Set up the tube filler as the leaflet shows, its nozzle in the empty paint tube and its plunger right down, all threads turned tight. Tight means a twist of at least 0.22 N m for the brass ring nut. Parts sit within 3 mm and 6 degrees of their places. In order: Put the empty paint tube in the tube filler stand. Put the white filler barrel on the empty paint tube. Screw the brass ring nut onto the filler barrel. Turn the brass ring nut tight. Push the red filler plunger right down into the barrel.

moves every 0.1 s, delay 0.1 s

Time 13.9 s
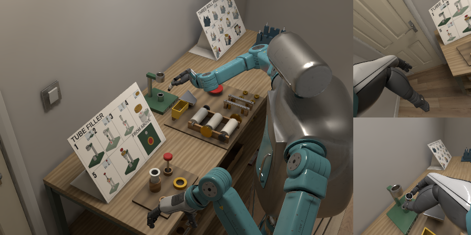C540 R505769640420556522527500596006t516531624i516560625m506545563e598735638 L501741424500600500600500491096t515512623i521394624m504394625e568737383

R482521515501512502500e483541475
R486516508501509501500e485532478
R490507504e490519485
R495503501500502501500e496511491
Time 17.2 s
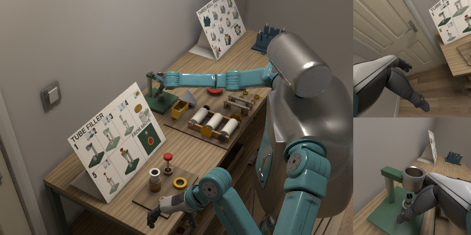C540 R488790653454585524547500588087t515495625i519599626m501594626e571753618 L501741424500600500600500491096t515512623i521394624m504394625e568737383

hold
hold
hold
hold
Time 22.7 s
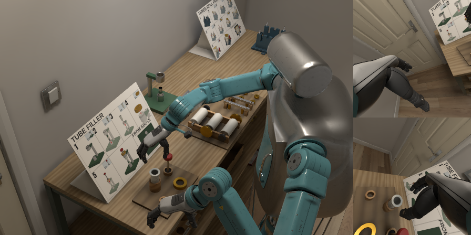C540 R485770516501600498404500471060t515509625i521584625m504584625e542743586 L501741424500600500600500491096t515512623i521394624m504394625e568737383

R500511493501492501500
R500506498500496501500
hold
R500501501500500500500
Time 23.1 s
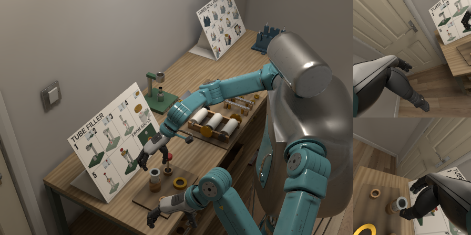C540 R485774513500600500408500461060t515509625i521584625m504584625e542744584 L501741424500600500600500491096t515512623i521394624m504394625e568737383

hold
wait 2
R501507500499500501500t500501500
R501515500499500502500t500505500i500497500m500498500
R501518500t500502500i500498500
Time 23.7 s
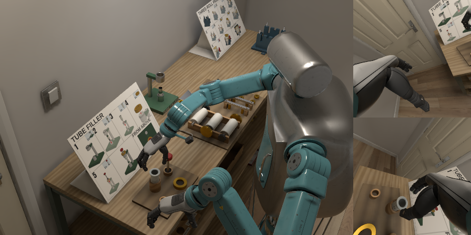C540 R485775513499600500408499461060t515509625i521584625m504584625e543745585 L501741424500600500600500491096t515512623i521394624m504394625e568737383

R500517500500500501500t500502500
R500514500t500506500i500496500m500497500
R500510500t500501500i500499500m500499500
R500505500m500499500
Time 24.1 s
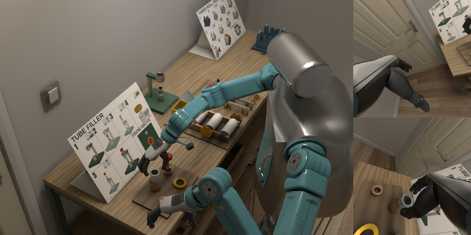C540 R485782513498600499408498461053t515513625i521581625m504582625e545749585 L501741424500600500600500491096t515512623i521394624m504394625e568737383

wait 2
Rt500499500
Rt500502500i500497500m500497500
Rt500505500i500495500m500495500
Ri500495500m500495500
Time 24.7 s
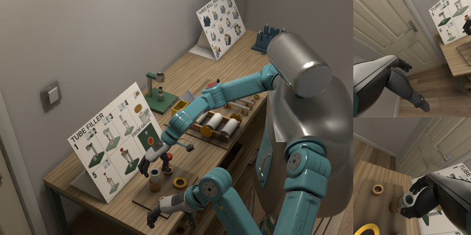C540 R485784513498600499408498461052t515514625i521580625m504581625e545749585 L501741424500600500600500491096t515512623i521394624m504394625e568737383

Rt500504500i500495500m500495500
Rt500504500i500495500m500495500
Rt500504500i500495500m500495500
Rt500504500i500495500m500495500
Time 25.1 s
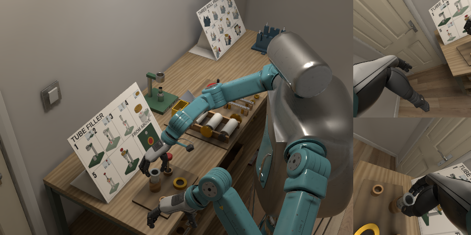C540 R485784513498600499408498461040t515519625i521573625m505574625e545749585 L501741424500600500600500491096t515512623i521394624m504394625e568737383

Rt500499500i501500500m500495500
Rt500502500i500499500m500499500
Rt500507499i500496499
R500499500t500510498i500495499m500499499
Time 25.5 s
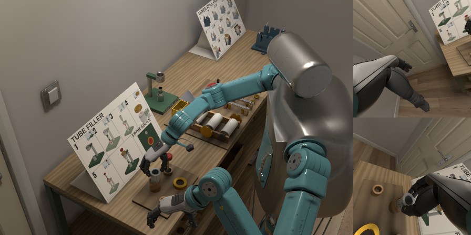C540 R485784513498600499408498461037t515519625i521572626m505570626e545749585 L501741424500600500600500491096t515512623i521394624m504394625e568737383

R500490500t500507499i500496499
R500478500t500507499i500495499m500497499
R500466500
R500458502
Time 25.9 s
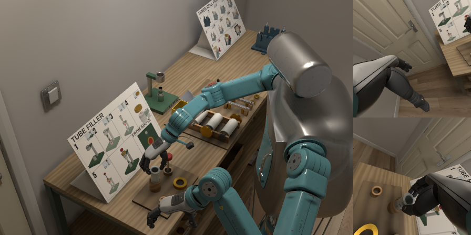C540 R485779513498600499408497461035t515521625i521571625m504571625e544747585 L501741424500600500600500491096t515512623i521394624m504394625e568737383

R500458515e492479512
R500464530t501507499
R501474545t501508499m500497499
R501482552i499494499
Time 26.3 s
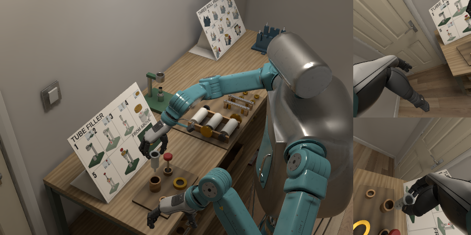C540 R485763519497600499408497461035t515521625i522571625m504571625e542740590 L501741424500600500600500491096t515512623i521394624m504394625e568737383

R501487555t501509498m500496499
R500488555
R500488556m500497499
R501488556500501499500t500509499
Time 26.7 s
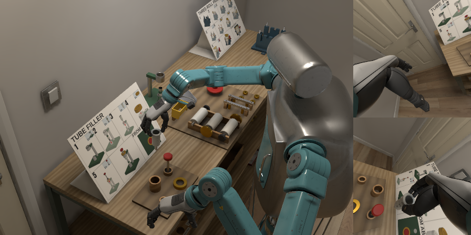C540 R486756542497600499408497461035t516521624i521571625m504570625e549737606 L501741424500600500600500491096t515512623i521394624m504394625e568737383

R501488555500502500500
R500488555500503500500e523488530
R500489555500505500500e523487527
R500488556500506500500
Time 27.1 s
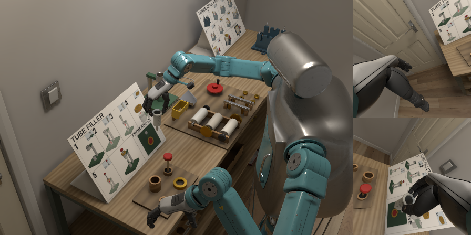C540 R486751566497600499407497463035t516521625i521571625m504570625e559733620 L501741424500600500600500491096t515512623i521394624m504394625e568737383

R501489556500507499500
R500490556501509499500
R500490556501510500500
R500490555500511500500
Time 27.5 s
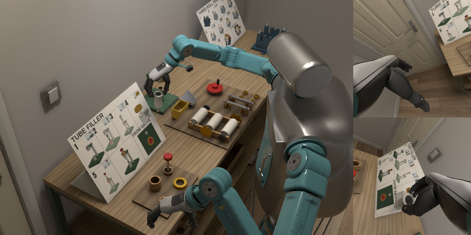C540 R487746590498600499404498473035t516521625i521571625m504570625e568729629 L501741424500600500600500491096t515512623i521394624m504394625e568737383

R500491556500513500500
R499491556501514500500
R499491556501515500500
R500491556500516500500
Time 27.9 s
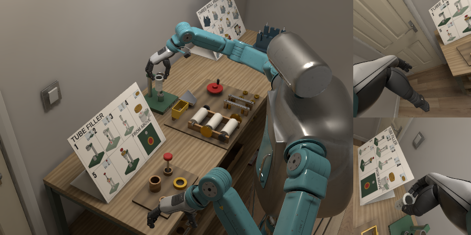C540 R487742614498600500400498491035t516521625i521571625m504570625e575725634 L501741424500600500600500491096t515512623i521394624m504394625e568737383

R500492555500516500500
R499492554501516500500
R499493549501514500500
R499495543501513500500
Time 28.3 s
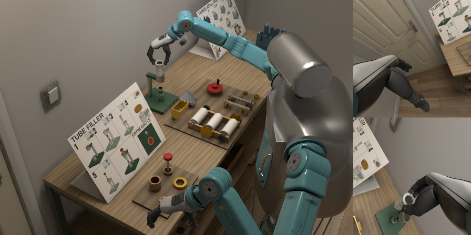C540 R487738638498600500401498514035t516521625i521571625m504570625e577722636 L501741424500600500600500491096t515512623i521394624m504394625e568737383

R500501532501511500500
R500507520501509500500e502498501
R499508510501506500500e504500501
R499505503
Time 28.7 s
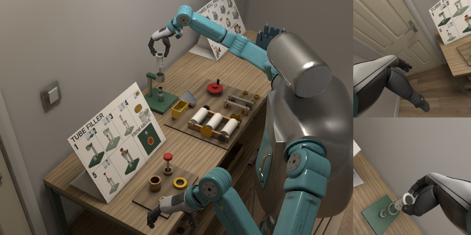C540 R487739652498600501405498530035t516521625i521571625m504570625e576720636 L501741424500600500600500491096t515512623i521394624m504394625e568737383

Rt499509498
R500500500500500501500
hold
hold
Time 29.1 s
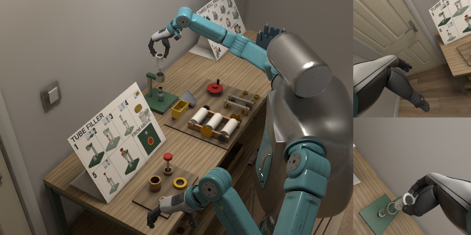C540 R487740653498600501405497533035t515521624i521571625m504570625e577720636 L501741424500600500600500491096t515512623i521394624m504394625e568737383

hold
R501510499
R501520499
R501523499
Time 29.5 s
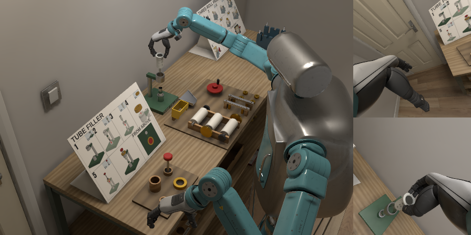C540 R487741653497600501405497532035t514521624i521571625m504570625e578721636 L501741424500600500600500491096t515512623i521394624m504394625e568737383

R500522500
R500520499
R500519500
R500521500
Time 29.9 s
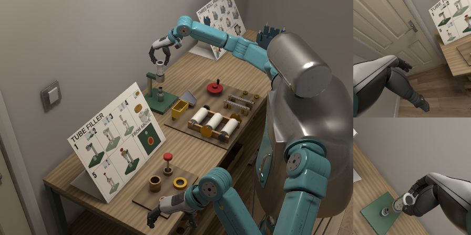C540 R487751653497600501405497532035t514521624i521571625m504570625e580724637 L501741424500600500600500491096t515512623i521394624m504394625e568737383

R500524501
R499524501
R499521501
R499515500
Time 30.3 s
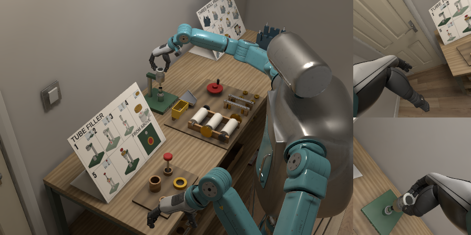C540 R487760653497600501405497533035t514521624i521571625m504570625e582727636 L501741424500600500600500491096t515512623i521394624m504394625e568737383

R500509500
R500505500t502509499
hold
hold
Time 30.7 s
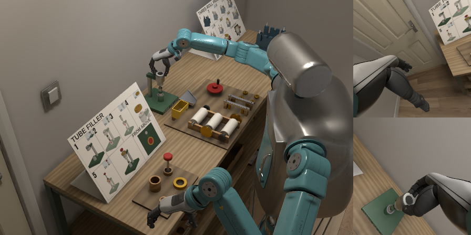C540 R487765653497600501405497533035t514521624i521571625m504570625e582728636 L501741424500600500600500491096t515512623i521394624m504394625e568737383

Rt501507499i500495499
Rt500502500i500498500m500499500
Rt500499500i500501500m500501500
R500498499t500499500i500502500m500502500
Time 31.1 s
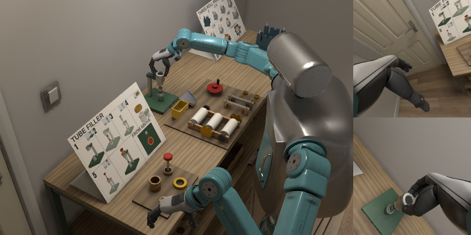C540 R487765653497600501405497532036t515520625i521571626m504570625e582728636 L501741424500600500600500491096t515512623i521394624m504394625e568737383

R500489499499499498500t500498500i500502500m500502500
R500479496499497497500t500498500i500502500m500503500
R503478481500489498500t500495500i500506500m500506500
R507483464500479499500t500490500i500511500m500511500
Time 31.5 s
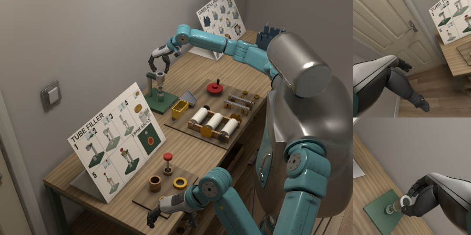C540 R487759651500600500404500529041t515518625i521574626m504574625e581727636 L501741424500600500600500491096t515512623i521394624m504394625e568737383

R510489454500472500500t500486500i500515500m500515500
R510493449500469500500t500488500i500513500m500513500e506497503
R510495447499467500500
R510494446499467499500
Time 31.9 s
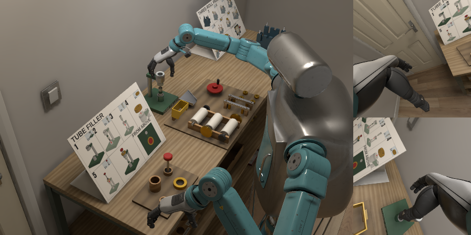C540 R491755631500600501401500488071t515504625i521590626m504590625e583726637 L501741424500600500600500491096t515512623i521394624m504394625e568737383

R510496446499468499500
R510497445499469500500
R510499445499471500500
R510501445499474499500
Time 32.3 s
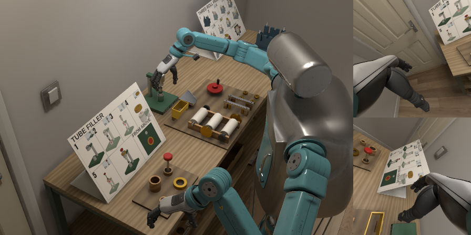C540 R495753608499600500416500445075t515502625i521591626m504591625e581727636 L501741424500600500600500491096t515512623i521394624m504394625e568737383

R510504446500477499500
R510506447500480500500
R510509447499483500500
R509511448499486500500e484509487
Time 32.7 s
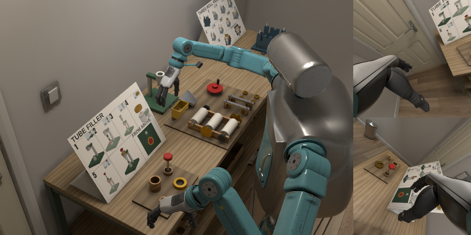C540 R499755585500600501438500421075t515502625i521591626m504591625e574731632 L501741424500600500600500491096t515512623i521394624m504394625e568737383

R509514448500489500500
R509515448500491500500
R509518449499493499500
R508519450499496500500
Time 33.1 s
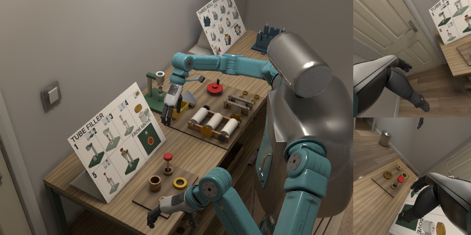C540 R502761563500600501452501412075t515502625i521591626m504591625e567736625 L501741424500600500600500491096t515512623i521394624m504394625e568737383

R508521451
R509522451
R509522451
R508523452
